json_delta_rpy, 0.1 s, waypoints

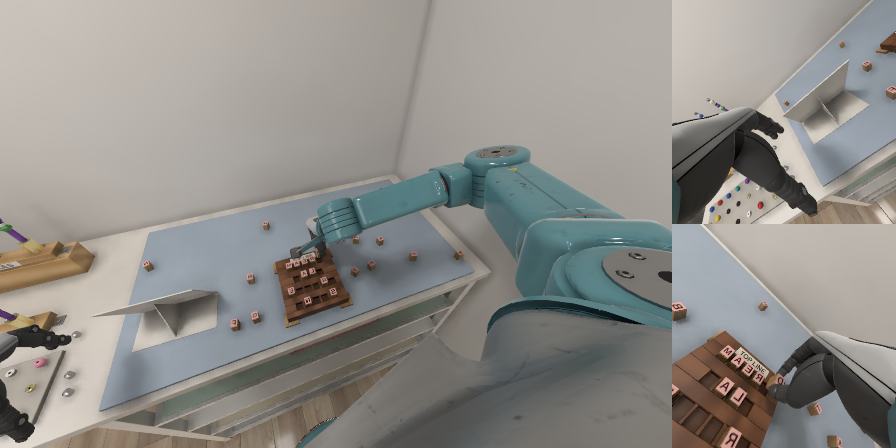R 463 -229 77, 0 0 -100, 97 -25 0, 5, tips 15 33 124, 17 61 125, 7 45 63. L 427 256 161, 0 0 -100, -98 20 0, 96, tips 15 12 123, 21 -106 124, 4 -106 125. Base. Head -35 45. Camera 125 -47 553, 58 -41 -71, -57 -82 0

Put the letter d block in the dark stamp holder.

{"right": {"position": {"x": 0.4, "y": -0.2, "z": -1.1}, "rotation": {"roll": 0.0, "pitch": -0.1, "yaw": -0.2}, "grip": 0.00, "thumb": {"thumb_x": 1.0, "thumb_y": 14.5, "thumb_z": -5.2}, "index": {"index_x": 1.8, "index_y": -14.9, "index_z": -5.1}, "middle": {"middle_x": 0.0, "middle_y": 0.0, "middle_z": -0.1}}, "left": {"position": {"x": -0.2, "y": 0.1, "z": 0.3}}, "base": {"forward": 0.1, "left": 0.2, "turn_left": 0.0}, "head": {"pan": 0.1, "tilt": 0.0}}
